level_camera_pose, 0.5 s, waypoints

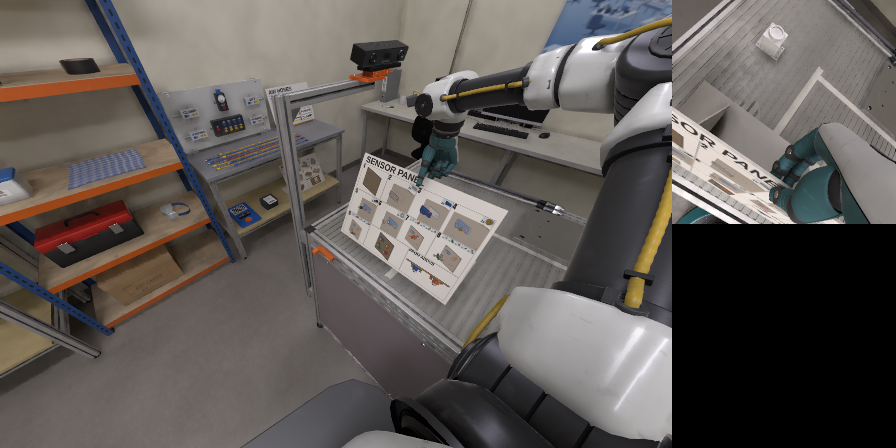R 236 335 542, -37 86 -35, 62 50 60, 0, tips 15 38 124, 25 50 124, 6 50 125, -10 43 56, -22 42 51. Base. Head -30 42. Camera 1544, 0 67 74, 100 0 0
R559584385463586465562550560000t500500500i500500500m500500500r500500500l500500500 B500500500 E500500

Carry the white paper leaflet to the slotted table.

R559584385463586465562551560000t505538479i494485492m498483489 B498489503
